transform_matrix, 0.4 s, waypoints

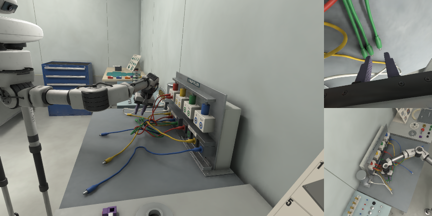R 679 338 856, -34 19 -92, -87 -45 23, 29. Base. Camera 926 -680 1240, -10 94 -32, 99 13 5
matrix: 0.368 -0.866 -0.339 0.679 -0.875 -0.445 0.190 0.338 -0.315 0.227 -0.922 0.856; gripper: 0.029
base: 0.000 0.000 0.000

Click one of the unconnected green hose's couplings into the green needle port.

matrix: 0.230 -0.827 -0.512 0.679 -0.932 -0.339 0.129 0.342 -0.280 0.448 -0.849 0.860
